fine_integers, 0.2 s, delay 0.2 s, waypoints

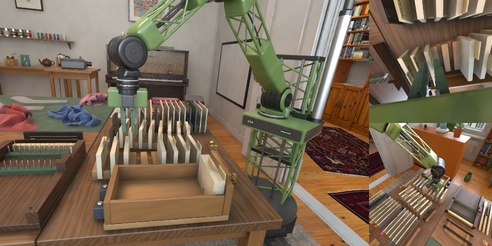R 958 -59 104, 0 0 -100, -87 49 0, 16. Base. Camera 1241 492 346, -65 -69 -31, -74 67 7
95819,-5886,10396,15929,-27070,-28,1600,0,0,0

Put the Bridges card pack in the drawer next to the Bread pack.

95790,-5875,8551,15907,-27093,-28,1600,14,30,-4
